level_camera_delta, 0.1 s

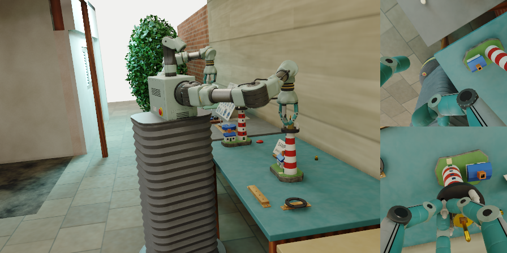R 428 351 1419, 0 100 0, 59 0 81, 6, tips 0 -10 147, 10 6 146, -9 5 147. L 132 256 2229, -1 100 0, 99 1 14, 77, tips 0 -27 105, 49 -28 147, -49 -28 146. Base. Camera 643, -2 23 97, 100 7 0

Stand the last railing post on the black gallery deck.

R501502499502500498494t500507496i492496496m509493495 L500500500500500500499t500501499i500500500m500500500 B500500500
